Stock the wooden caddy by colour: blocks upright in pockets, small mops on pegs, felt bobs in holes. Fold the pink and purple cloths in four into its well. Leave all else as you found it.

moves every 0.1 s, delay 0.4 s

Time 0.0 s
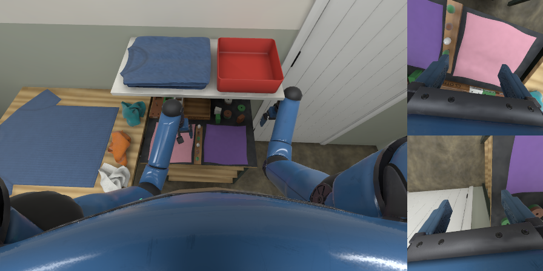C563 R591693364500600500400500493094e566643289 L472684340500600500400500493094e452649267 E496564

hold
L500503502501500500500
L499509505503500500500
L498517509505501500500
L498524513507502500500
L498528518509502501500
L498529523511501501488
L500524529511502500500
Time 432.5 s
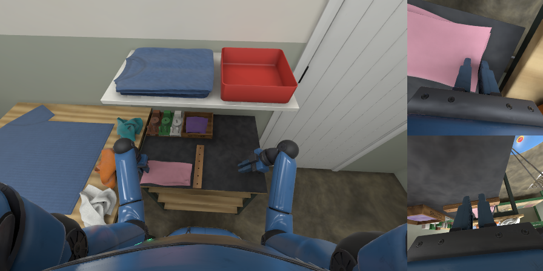C554 R542677331440580502496500400016e558651255 L425696336507600500400507501018e443651260 E503554

hold
hold
hold
L502501500500500499494
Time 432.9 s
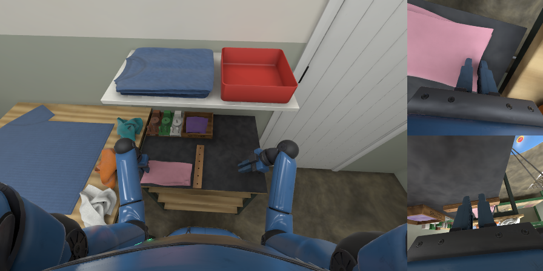C554 R542677331440580502496500400016e558651255 L425696336507600500400507501015e444651260 E503554

L502501500500500499493
L502501500499500500493
L503501500
L503502500500500500494
hold
L502502498
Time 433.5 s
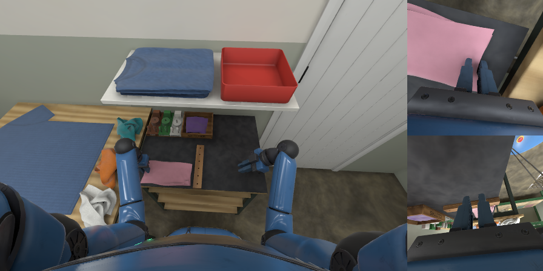C554 R542677331440580502496500400016e558651255 L426696336507600500400507501015e444651260 E503554

hold
L501502499
hold
hold
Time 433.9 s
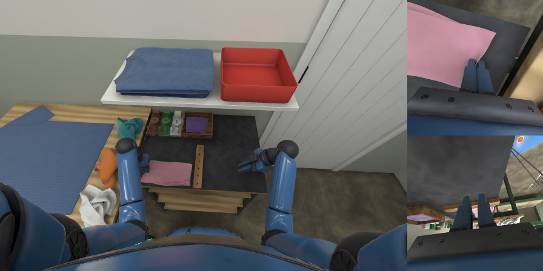C554 R542677331440580502496500400016e558651255 L426696336507600500400507501005e444651260 E503554

L501501499
L501500499
L500499499
L500498500500500499495
L500498500
L500498500
L500498500
L500497500
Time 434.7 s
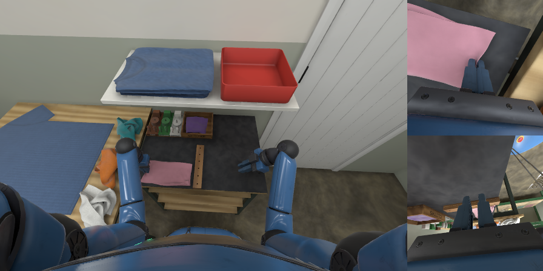C554 R542677331440580502496500400016e558651255 L427696336507600500400507501004e444651260 E503554

L500497500
L500497500
hold
L500498500
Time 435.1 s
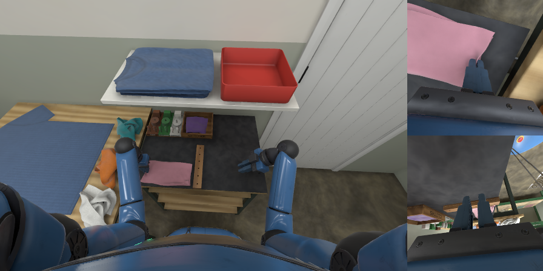C554 R542677331440580502496500400016e558651255 L427695336508600500400508501002e444651260 E503554

L500497500
hold
L500498500
L500498500
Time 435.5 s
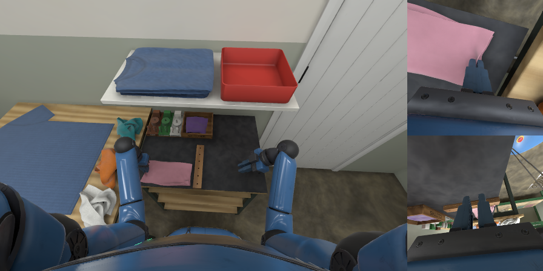C554 R542677331440580502496500400016e558651255 L427694336508600500400508501002e444651260 E503554

hold
hold
L499501500
L498502500
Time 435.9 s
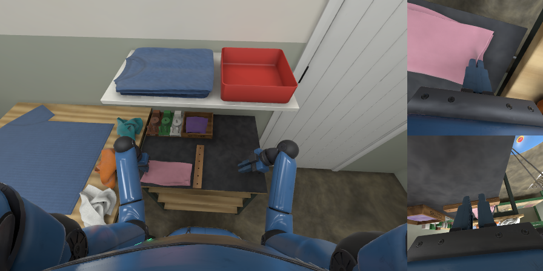C554 R542677331440580502496500400016e558651255 L427693336508600500400508501002e443651260 E503554

L498503500
L498503500
hold
hold
hold
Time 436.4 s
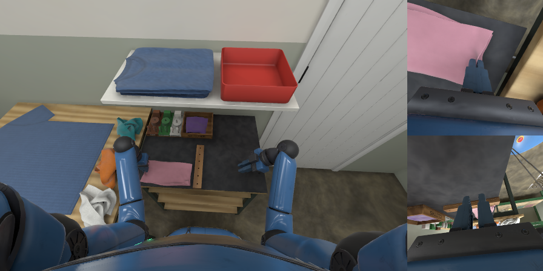C554 R542677331440580502496500400016e558651255 L426694336508600500400508500002e443651261 E503554

L499500500500500501515
L498500500500500501514
L498500499
L498499499500500500520
L498499500
L497499500500500501516
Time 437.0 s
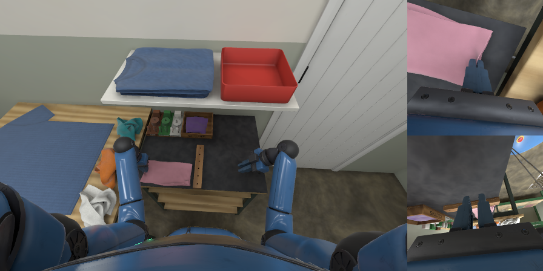C554 R542677331440580502496500400016e558651255 L425694336507600500400507500002e443651260 E503554

hold
L498500500
hold
hold
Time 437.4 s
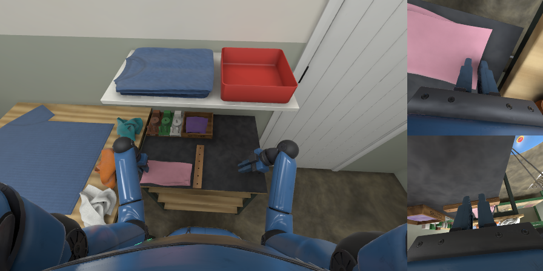C554 R542677331440580502496500400016e558651255 L425694336507600500400507500016e443651261 E503554

hold
L501500499
L503501499
L503501500
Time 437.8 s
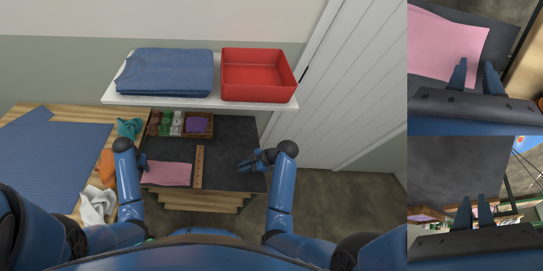C554 R542677331440580502496500400016e558651255 L424694336506600500400506500032e443651261 E503554

L503502500
L502502500
L501502500
L500503500
L500503500
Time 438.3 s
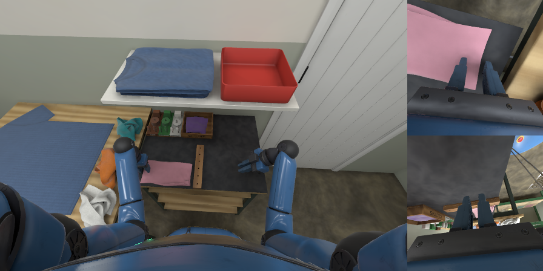C554 R542677331440580502496500400016e558651255 L425695336506600500400506500032e443651260 E503554

L500502500
L500502500
L500502499
hold
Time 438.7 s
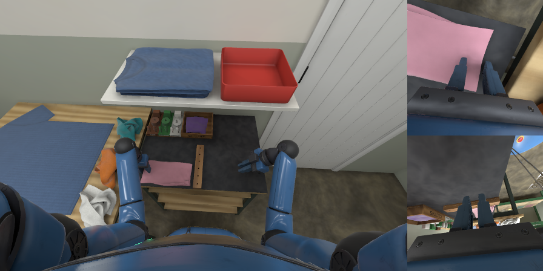C554 R542677331440580502496500400016e558651255 L425696336506600500400506500032e443651260 E503554

hold
L500502499500500499497
L501502499500500499492
L502502499
L503502499499500498487
L504502499499500497500
